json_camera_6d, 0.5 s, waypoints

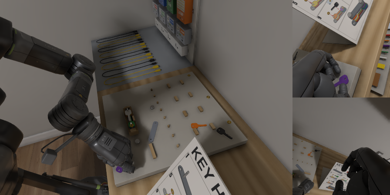R -178 -182 170, 11 71 70, 99 -9 -8, 11, tips 18 29 106, 17 65 108, 6 44 74, -10 40 66, -21 39 60. L -78 207 521, 12 70 70, -90 -22 37, 13, tips 17 -27 106, 17 -67 108, 7 -43 74, -10 -41 66, -22 -39 60. Base. Camera 533, -12 -70 -70
{"right": {"position": [-0.178, -0.182, 0.170], "rotation": [-0.006, -0.704, 0.711, 0.993, -0.086, -0.076], "gripper": 0.011, "thumb": [0.018, 0.029, 0.106], "index": [0.017, 0.065, 0.108], "middle": [0.006, 0.044, 0.074], "ring": [-0.010, 0.040, 0.066], "little": [-0.021, 0.039, 0.060]}, "left": {"position": [-0.078, 0.207, 0.521], "rotation": [-0.415, 0.680, -0.605, -0.902, -0.220, 0.372], "gripper": 0.013, "thumb": [0.017, -0.027, 0.106], "index": [0.017, -0.067, 0.108], "middle": [0.007, -0.043, 0.074], "ring": [-0.010, -0.041, 0.066], "little": [-0.022, -0.039, 0.060]}, "base": [0.000, 0.000, 0.000]}

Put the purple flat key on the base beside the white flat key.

{"right": {"position": [-0.178, -0.182, 0.170], "rotation": [-0.007, -0.704, 0.711, 0.993, -0.086, -0.076], "gripper": 0.011, "thumb": [0.018, 0.028, 0.106], "index": [0.017, 0.065, 0.108], "middle": [0.006, 0.044, 0.075], "ring": [-0.010, 0.041, 0.066], "little": [-0.020, 0.039, 0.060]}, "left": {"position": [-0.076, 0.216, 0.528], "rotation": [-0.415, 0.680, -0.605, -0.902, -0.219, 0.372], "gripper": 0.014, "thumb": [0.017, -0.026, 0.107], "index": [0.017, -0.067, 0.108], "middle": [0.007, -0.043, 0.073], "ring": [-0.010, -0.041, 0.065], "little": [-0.021, -0.039, 0.060]}, "base": [0.000, 0.000, 0.000]}
